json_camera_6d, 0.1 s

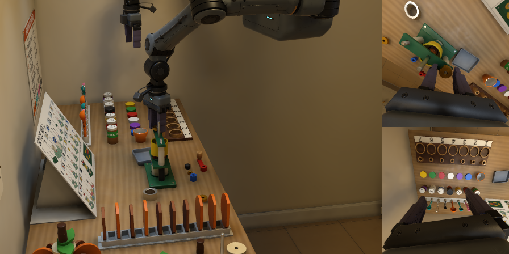R -240 -353 2123, -1 92 40, 41 37 -83, 94. L -115 -1 1757, -1 92 40, -63 -32 71, 39. Base. Camera 868, 1 -92 -40
{"right": {"position": [-0.240, -0.353, 2.123], "rotation": [0.910, -0.157, 0.384, 0.415, 0.366, -0.833], "gripper": 0.094}, "left": {"position": [-0.115, -0.001, 1.757], "rotation": [-0.775, 0.241, -0.584, -0.631, -0.317, 0.708], "gripper": 0.039}, "base": [0.000, 0.000, 0.000]}

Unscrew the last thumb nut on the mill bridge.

{"right": {"position": [-0.240, -0.353, 2.123], "rotation": [0.910, -0.157, 0.384, 0.415, 0.366, -0.833], "gripper": 0.094}, "left": {"position": [-0.115, 0.000, 1.758], "rotation": [-0.978, 0.072, -0.198, -0.210, -0.394, 0.895], "gripper": 0.039}, "base": [0.000, 0.000, 0.000]}
